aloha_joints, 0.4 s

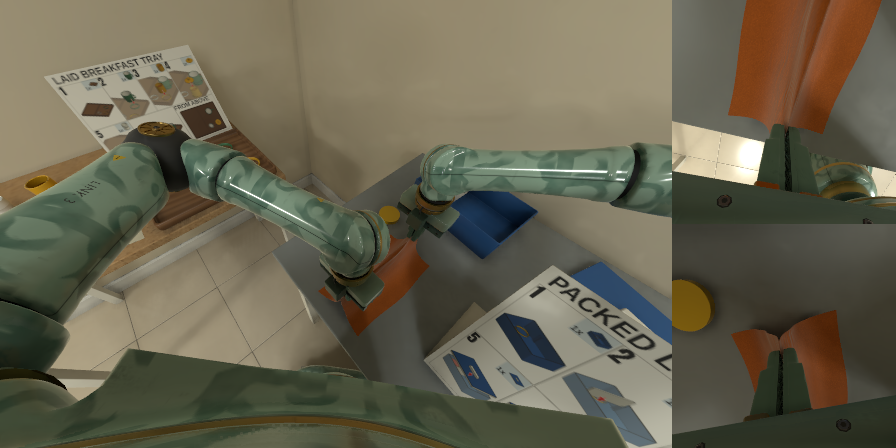R joints 96 34 -108 104 108 -85 -43, 462 -145 88, 2 0 -100, -66 -75 -1, 2. L joints 88 12 -103 121 104 -98 100, 299 2 91, 0 -1 -100, -66 -75 1, 2. Torso joints 325. Base. Head 7 54. Camera 143 9 551, 58 7 -81, 12 -99 0
[1.532, 0.213, -1.794, 2.108, 1.813, -1.715, 1.741, 0.02, 1.681, 0.590, -1.891, 1.808, 1.884, -1.485, -0.753, 0.02, 0.325, 0.000, 0.000, 0.000, 0.120, 0.950]

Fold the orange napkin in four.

[1.612, 0.167, -1.757, 2.132, 1.919, -1.732, 1.799, 0.04, 1.829, 0.684, -1.903, 1.948, 2.017, -1.553, -0.718, 0.00, 0.325, 0.000, 0.000, 0.000, 0.119, 0.951]
